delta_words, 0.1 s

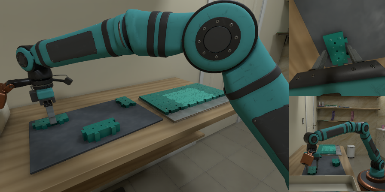R -365 283 530, 0 100 0, 58 0 -82, 65. Camera 316, -1 36 93, 100 2 0

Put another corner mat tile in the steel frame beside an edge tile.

R left 1 down 7 near 1
